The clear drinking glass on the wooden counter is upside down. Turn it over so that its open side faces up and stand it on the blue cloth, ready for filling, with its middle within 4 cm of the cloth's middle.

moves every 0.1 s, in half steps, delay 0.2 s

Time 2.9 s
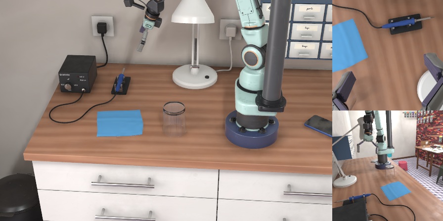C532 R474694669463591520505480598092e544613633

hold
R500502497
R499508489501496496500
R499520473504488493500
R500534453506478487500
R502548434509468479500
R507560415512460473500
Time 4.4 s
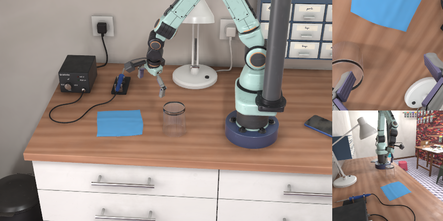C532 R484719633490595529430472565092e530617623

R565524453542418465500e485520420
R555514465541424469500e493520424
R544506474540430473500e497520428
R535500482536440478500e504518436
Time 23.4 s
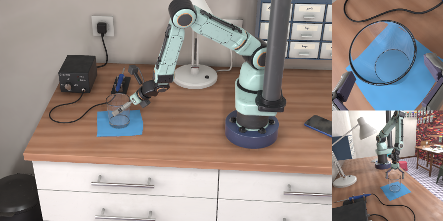C532 R461733634436567538551500586092e510636600

R540426476
R526448485
R515472491
hold
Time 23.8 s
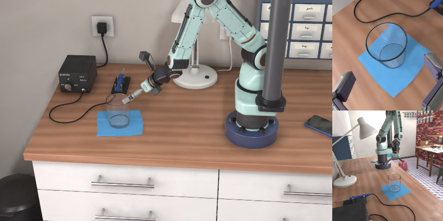C532 R469720629436567538551500586092e523624601

hold
hold
hold
hold
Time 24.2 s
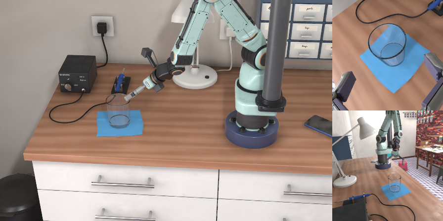C532 R470718629436567538551500586092e525623601

hold
hold
hold
hold
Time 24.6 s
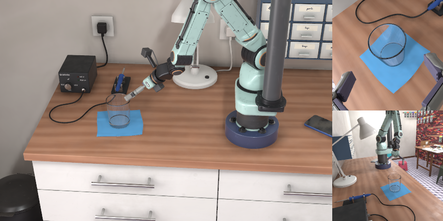C532 R470718629436567538551500586092e525623601

hold
hold
hold
hold
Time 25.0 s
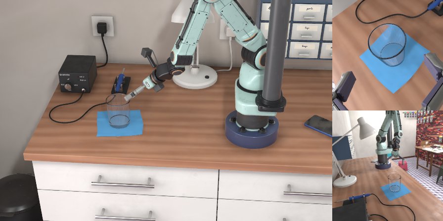C532 R470718629436567538551500586092e525623601

done
